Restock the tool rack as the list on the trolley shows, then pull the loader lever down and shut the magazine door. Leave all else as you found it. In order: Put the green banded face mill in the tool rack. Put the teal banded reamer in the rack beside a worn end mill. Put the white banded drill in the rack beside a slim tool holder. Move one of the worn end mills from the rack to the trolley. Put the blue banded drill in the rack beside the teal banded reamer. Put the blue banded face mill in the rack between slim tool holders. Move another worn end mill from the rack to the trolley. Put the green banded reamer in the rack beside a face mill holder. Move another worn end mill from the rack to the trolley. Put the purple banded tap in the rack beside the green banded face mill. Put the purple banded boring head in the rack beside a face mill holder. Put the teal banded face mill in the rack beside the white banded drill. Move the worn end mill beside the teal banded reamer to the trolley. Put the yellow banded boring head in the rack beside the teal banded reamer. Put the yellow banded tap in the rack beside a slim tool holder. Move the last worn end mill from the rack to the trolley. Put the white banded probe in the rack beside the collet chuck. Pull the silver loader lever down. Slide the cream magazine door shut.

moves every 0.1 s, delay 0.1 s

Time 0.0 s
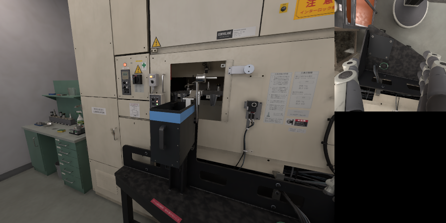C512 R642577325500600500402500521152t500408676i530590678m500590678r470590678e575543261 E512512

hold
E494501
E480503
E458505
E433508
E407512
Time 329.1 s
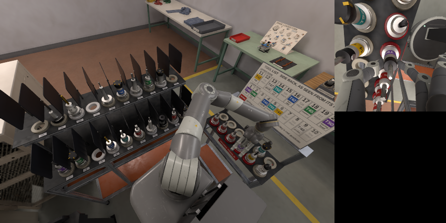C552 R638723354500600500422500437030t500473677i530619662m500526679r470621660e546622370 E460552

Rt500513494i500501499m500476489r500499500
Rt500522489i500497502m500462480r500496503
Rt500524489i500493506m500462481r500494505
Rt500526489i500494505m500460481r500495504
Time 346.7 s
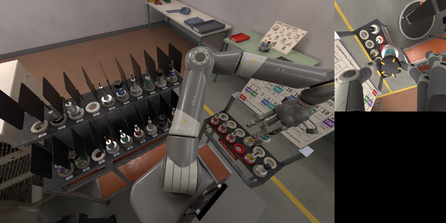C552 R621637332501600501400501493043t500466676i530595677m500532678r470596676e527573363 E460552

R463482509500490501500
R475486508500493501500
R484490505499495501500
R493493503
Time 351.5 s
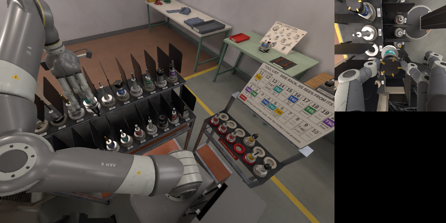C552 R404602362501600500547500412043t500466676i530595677m500532678r470596676e430567273 E460552

R471496539e503500550
R479498537e504504545
R486507527e501509531
R491517517e497513514
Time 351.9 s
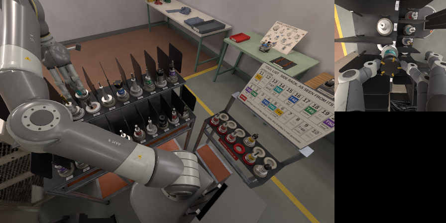C552 R390603377501600499549499413043t500466676i530595677m500532678r470596676e430568294 E460552

R496527508501500501500e491517499
R500531502e488519490
R502532500e488520488
R502529500e490518490
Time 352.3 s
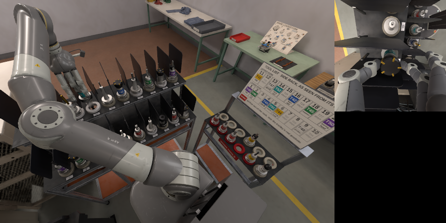C552 R387616382500600500549500413043t500466676i530595677m500532678r470596676e426576296 E460552

R502522500e493514492
R502514500e496509495
R502508499e497507497
R501509499t500521494m500468488e498504498
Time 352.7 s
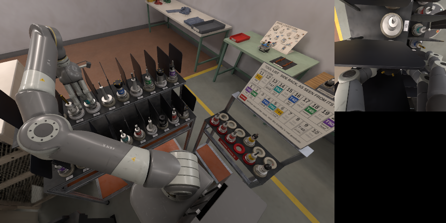C552 R387629382500600500549500413043t500466676i530595677m500532678r470596676e422583292 E460552

R501505500t500507498m500489497e499501499
R501499499t500499500m500501500
Rt500498500m500503501
Rt500498499m500504500
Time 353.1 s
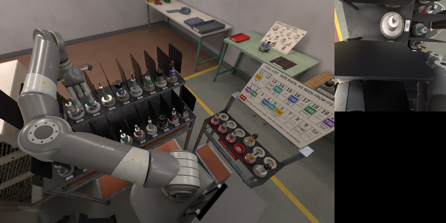C552 R387632382500600500549500413045t500464676i530595677m500532678r470596676e421585292 E460552

Rt500497500m500504500
Rt500492500i500515492m500509500r500514492
Rt500491500i500517491m500507500r500520488
Rt500494500i500517490r500522486
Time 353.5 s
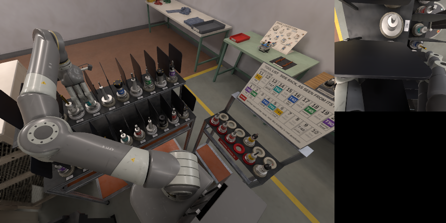C552 R387631382500600500549500413055t500460676i530597676m500538679r470598675e421585292 E460552

R501501500t500498500i500514490r500516489
Rt500501500i500510492r500510492
R501500500i500510491r500506495
Ri500507494
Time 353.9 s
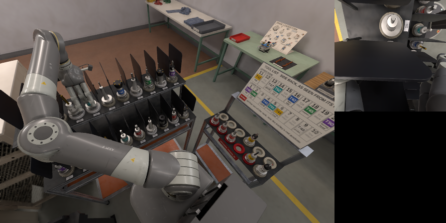C552 R387632382500600500549500413065t500454676i530617663m500542679r470621660e421585292 E460552

Rr500502498
hold
R500495500
R500487500r500503497
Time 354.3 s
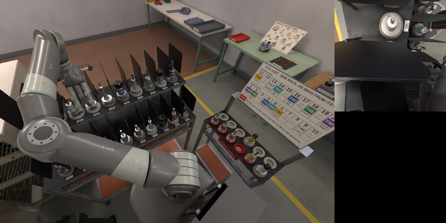C552 R387632382500600500549500413064t500455676i530624657m500542679r470623659e421585292 E460552

R501475500
R501461500
R502451499
R505445497e520469512
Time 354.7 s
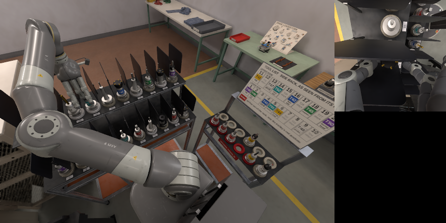C552 R387621382500600500549500413064t500455676i530624657m500542679r470622660e424578294 E460552

R511450490t500502500m500496499r500503498e517472502
R520463481t500506499i500496503m500491498r500500499e511478484
R527479473t500502500i500500499m500497500r500502498
R531494470t500509499i500497503m500488498r500498502
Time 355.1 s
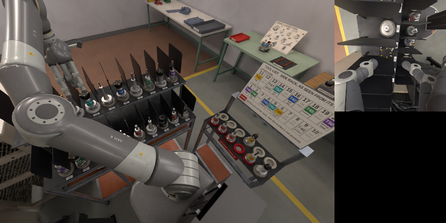C552 R392600377500600500549500413059t500457676i530624658m500539678r470623659e431566293 E460552

R535504471t500503501i500503498m500500501r500502498
R537511473t500505500i500500501m500493499r500499500
R539518476t500510498i500496503m500486497r500497503e492515466
R540526480t500502500i500500499m500497500r500503497
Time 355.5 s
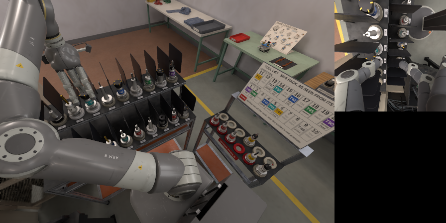C552 R407600365499600501549501413048t500462676i530624658m500533677r470621660e431565275 E460552

R541534486t500508498i500498501m500491498r500503497
R542542492t500499501i500504497m500507502r500505496
R541549498m500502501e482539496
R537552503t500503500i500499501m500496500r500499501e481542504
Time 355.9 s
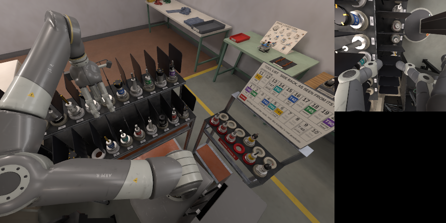C552 R425614359499600500549501413033t500468675i530622659m500525676r470622659e425576265 E460552

R534553507t500500501i500500499m500501501r500501499e483541510
R534554508t500509498i500498501m500488497r500497502e485541514
R532551508t500502500i500503498m500501501r500502498e488538515
R529546508t500502500i500502499m500497500r500501499e491534515
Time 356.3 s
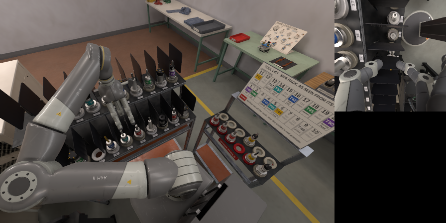C552 R440638361499600500549500413032t500469675i530623658m500525677r470623658e418594268 E460552

R523536506t500507499i500496503m500490498r500496503e494527513
R515525504t500500501i500499500m500500501r500501499e496520508
R509514502t500506499i500497503m500491498r500497503
Rt500499501i500504497m500508502r500503497
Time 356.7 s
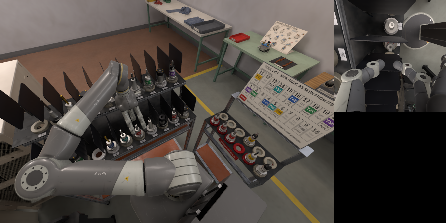C552 R450654363500600500549500413019t500474675i530621660m500517676r470621659e415606274 E460552

hold
R500500500
hold
R500504500r500501500
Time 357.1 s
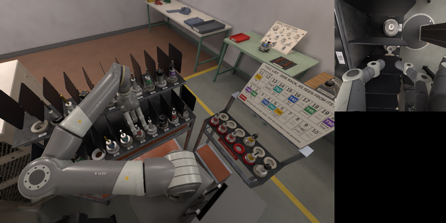C552 R451656364500600500549500413026t500474675i530624658m500523678r470624657e415607274 E460552

R500512500
R500525500
R500538500e498526498
R500547500
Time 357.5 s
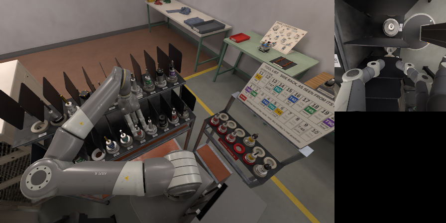C552 R451661364500600500549500413027t500474676i530624658m500524678r470625656e414611274 E460552

R500549501
R500542500
R501530500e501520499
R501516500
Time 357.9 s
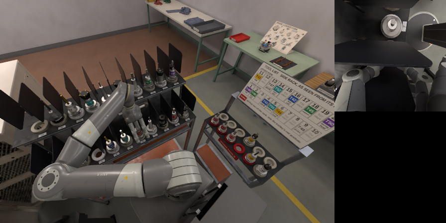C552 R451682364500600500549500413027t500474676i530624658m500524678r470625657e414622273 E460552

R500506500
hold
hold
Rt500504500i500501499m500496500
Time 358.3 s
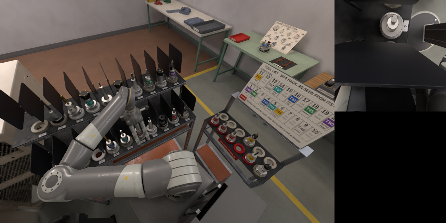C552 R451686364500600500549500413027t500474676i530624658m500525678r470625657e414626273 E460552

hold
R501500500t500504500m500496500
Rt500504500m500496500
Rt500504500m500496500
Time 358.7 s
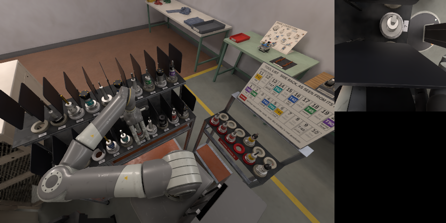C552 R451686364500600500549500413020t500477676i530623658m500521678r470625657e414626273 E460552

Rt500504500m500496500
Rt500504500m500496500
Rt500499500m500496500
Rt500504499i500501499m500494498
R500500500t500514494i500498501m500479490r500497503
Rt500524489i500495505m500467482r500493506
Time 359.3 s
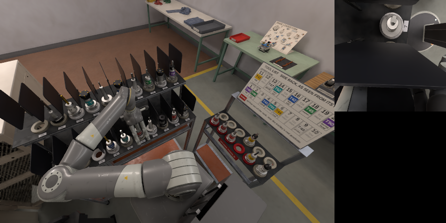C552 R451686364500600500549500413013t500480676i530623659m500516678r470625657e414626273 E460552

Rt500525487i500492506m500464479r500491508
Rt500525488i500493506m500464480r500492506
Ri500492506r500492506
Ri500492505r500493505
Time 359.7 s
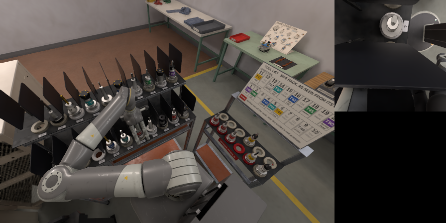C552 R451686364500600500549500413009t500483675i530614665m500515677r470616664e414626273 E460552

Ri500493505r500497502
hold
Ri500495503
Ri500500499
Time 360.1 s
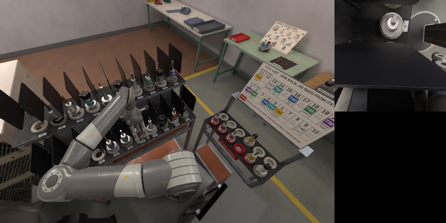C552 R451686364500600500549500413009t500483675i530607671m500515677r470606672e414626273 E460552

hold
Ri500499500
Ri500493503
hold
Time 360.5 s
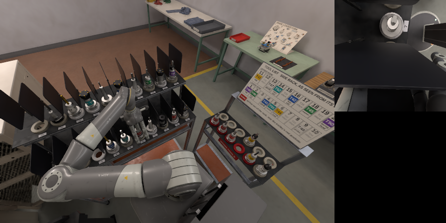C552 R451686364500600500549500413009t500483675i530605671m500515677r470605672e414626273 E460552

Ri500493503
Ri500495502
hold
hold
R500498500
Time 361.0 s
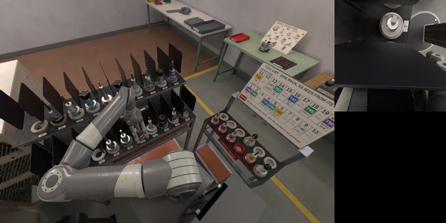C552 R451686364500600500549500413009t500483675i530595676m500515677r470605672e414626273 E460552

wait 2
R500496499
R500493499
R500487500
R500479500
R500469500
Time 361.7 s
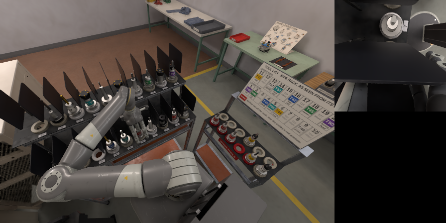C552 R451685363500600500549500413009t500483675i530595676m500515677r470605672e414625272 E460552

R501458500e500478504
R501455500
R501459499
R500469499
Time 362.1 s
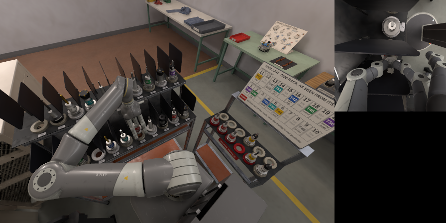C552 R451669364500600500549500413009t500483675i530595676m500515677r470605672e414615273 E460552

R501478498
hold
R500494499
hold
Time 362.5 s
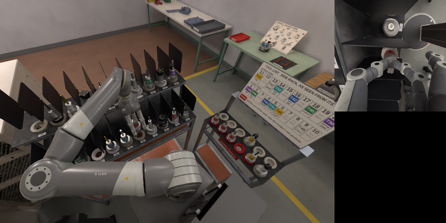C552 R451660363500600500549500413009t500483675i530595676m500515677r470605672e414609273 E460552

hold
R503493496
R506489490
R512490480e500503487
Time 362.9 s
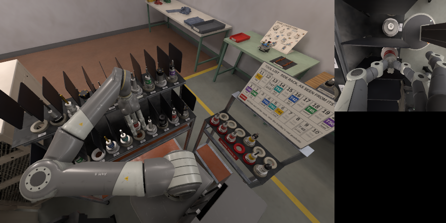C552 R452660362500600500549500413009t500483675i530595676m500515677r470605672e415609273 E460552

R518493472e500507481
R525496466m500463479
R531496465
R538496474499503500500
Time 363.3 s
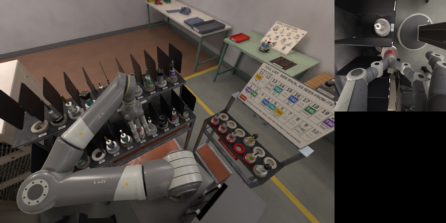C552 R459659351500600501549501413009t500483675i530595676m500515678r470605672e415612266 E460552

R543497488499507500500e496505522
R548497505499511499500e495504547
R552497519500513499500e498500567
R556498524500514499500e504497578
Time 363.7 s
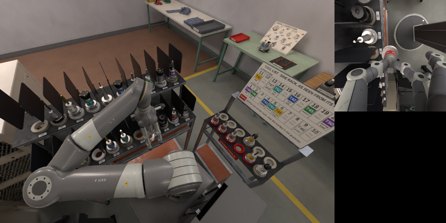C552 R477659345500600500541500409009t500483675i530595676m500515678r470605672e414614274 E460552

R559499523500514499500e511500582
R561501519500515499500e518500581
R563503514500515499500e526500579
R563505508500515499500e532502574
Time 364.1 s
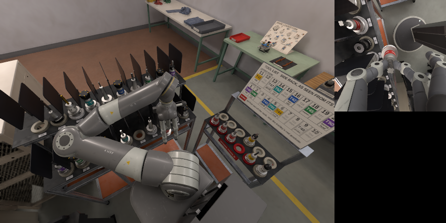C552 R502660354499600500520500402009t500483675i530595676m500515678r470605672e418614308 E460552

R564508502500515499500e538504570
R563509496501514499500e543506565
R563510491501514499500e547506560
R562511489500514499500e553507556
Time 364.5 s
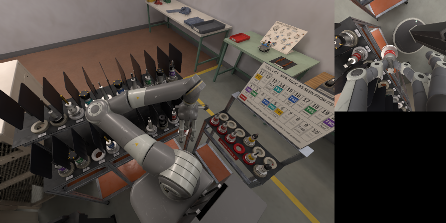C552 R529665356499600500499500400009t500483675i530595676m500515678r470605672e434615339 E460552

R562511489500514499500e557506551
R563511489500514499500e562505546
R562511489500514499500
R562511489500514498500
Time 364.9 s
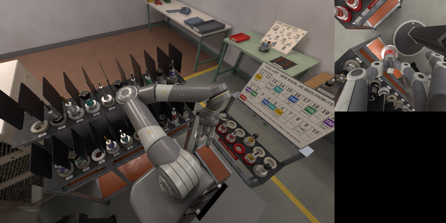C552 R556671351499600500478499402009t500483675i530595676m500515678r470605672e460617362 E460552

R562511488500514498500e566505526
R562511489501514499500e568505521
R562511490501513499500e567503515
R563511492500513499500e564502510
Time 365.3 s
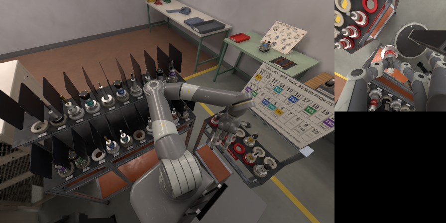C552 R582678346499600500458499409009t500483675i530595676m500515678r470605672e489619374 E460552

R562511495500514499500e561502505
R562512500500514498500e558502500
R562512506501514498500e554500497
R558511513501514499500e549499494
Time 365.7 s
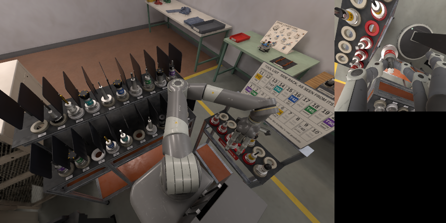C552 R609684344499600499441499419009t500483675i530595676m500515678r470605672e516620377 E460552

R553509517501514499500e543501492
R543509517501512498500e535502492
R532511515501510498500e525504493
R521517512501506498500e516510495
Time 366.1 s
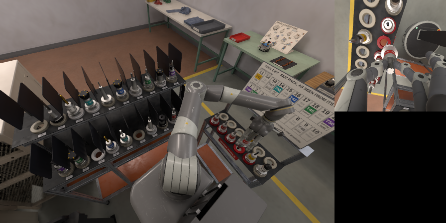C552 R631691350499600499426499432009t500483675i530595676m500515678r470605672e536621373 E460552

R512526507e508513497
R505532503e503518498
R501531501
R500530500
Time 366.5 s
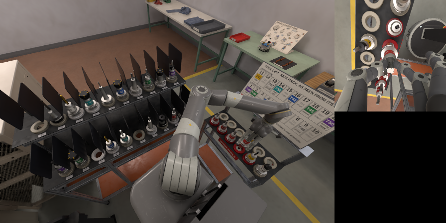C552 R638703354499600500423499436009t500483675i530595676m500515678r470605672e541628371 E460552

R499527500
R500520500
R499513500
R500509500
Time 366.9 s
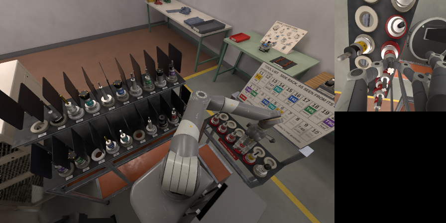C552 R638717354500600500423500436009t500483675i530595676m500515678r470605672e541635370 E460552

R500510500t500518492m500471485r500502499
Rt500506498m500489496r500501500
Rt500499500m500501500
Rt500498500m500502500
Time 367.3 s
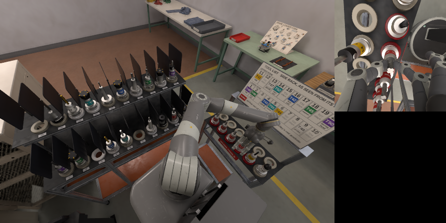C552 R638721354500600500423500436010t500482675i530595676m500516678r470606671e542637370 E460552

Rt500497500m500503500
Rt500496500m500503500
Rt500493500i500513493m500507500r500509494
Ri500520489m500505500r500514489
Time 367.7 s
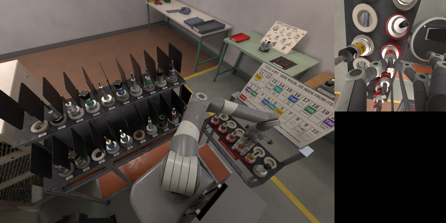C552 R638721354500600500423500436017t500479676i530595676m500519678r470605672e542637370 E460552

Rt500496500r500511492
R499500500i500514491r500508493
R499501500i500512491r500508493
Rr500507494
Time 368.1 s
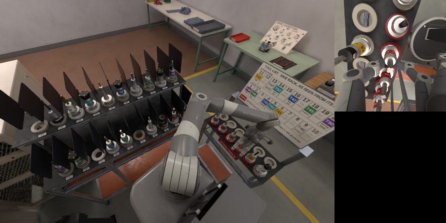C552 R638721354500600500423500436027t500474676i530615665m500524678r470617663e542637370 E460552

Ri500506495
hold
Rr500501499
R500495500e500501500
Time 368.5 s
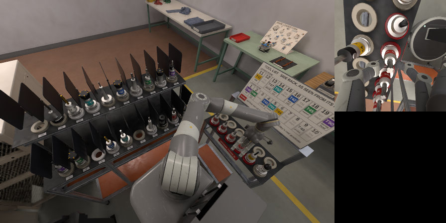C552 R638722354500600500423500436027t500474676i530624658m500524678r470624657e542637370 E460552

R500486499
R501473500
R503460502
R506459504500503500500t500499500m500501500
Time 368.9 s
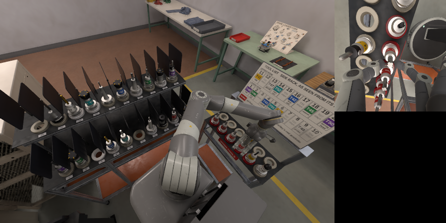C552 R638713354500600500423501436027t500474676i530624657m500524678r470625657e541634371 E460552

R510470505499508501500e508480499
R513481507500515501500t500498500m500502500e513487496
R513489507500523500500m500502500
R513494507500530500500t500497500m500503500
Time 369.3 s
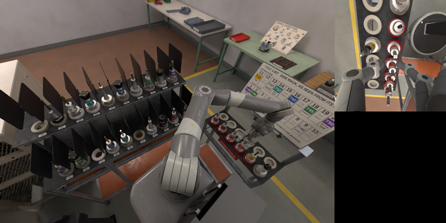C552 R643702357500600500413500451030t500472676i530624657m500525678r470625657e545626370 E460552

R514497508500533500500
R517497510500533500500t500496500m500503500
R518500510500533500500e517496493
R519501511500534499500t500497500m500503500
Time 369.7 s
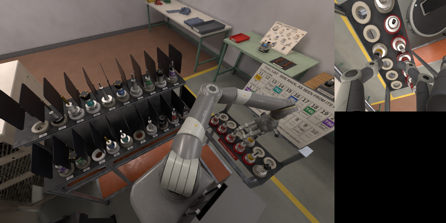C552 R650701361499600500400499498036t500469676i530624657m500528678r470625657e551620368 E460552

R519502511500534499500t500498500
R519502510500532500500t500497500m500503500
R518502509501529500500
R515501508501524499500m500502500
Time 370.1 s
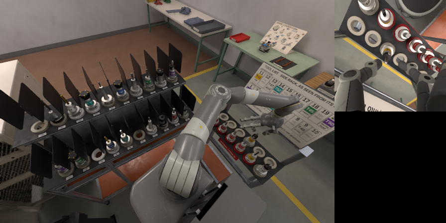C552 R658701365500600500412500547041t500467676i530624657m500531678r470625657e560618364 E460552

R510501506500517499500
R505500504500509500500t500499500
hold
hold
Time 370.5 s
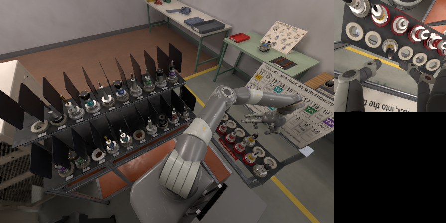C552 R662701367500600500424500565044t500465676i530624657m500533678r470625657e565617360 E460552

hold
R499510500
R500522499
R500536499500501500500e503523498
